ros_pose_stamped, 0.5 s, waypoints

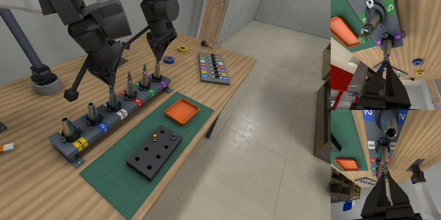R 339 34 154, -13 54 -83, -97 -24 0, 9. L 356 272 152, 25 35 -90, -80 60 1, 9. Camera 686 -269 472, -32 65 -69, 85 52 9
right_pose: {position: {x: 0.3390, y: 0.0339, z: 0.1541}, orientation: {x: -0.753, y: 0.590, z: 0.230, w: 0.180}}
right_gripper: {position: 0.0094}
left_pose: {position: {x: 0.3561, y: 0.2719, z: 0.1520}, orientation: {x: -0.433, y: 0.874, z: 0.103, w: 0.197}}
left_gripper: {position: 0.0094}

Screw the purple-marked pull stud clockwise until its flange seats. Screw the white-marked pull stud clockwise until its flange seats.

right_pose: {position: {x: 0.3391, y: 0.0341, z: 0.1539}, orientation: {x: -0.387, y: 0.877, z: 0.116, w: 0.262}}
right_gripper: {position: 0.0000}
left_pose: {position: {x: 0.3555, y: 0.2735, z: 0.1518}, orientation: {x: 0.063, y: 0.975, z: -0.014, w: 0.213}}
left_gripper: {position: 0.0000}
